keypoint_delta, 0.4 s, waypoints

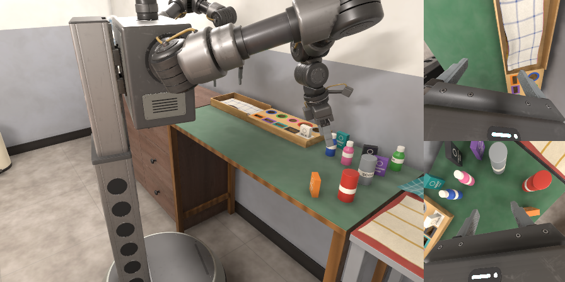R 347 406 838, 34 94 -2, -8 1 -100, 70. L 66 381 1379, 1 100 0, 98 -1 19, 110. Base. Camera 547, -1 44 90, 100 2 0

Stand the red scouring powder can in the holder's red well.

R494530346496486532559486538 L500500500 B500500500
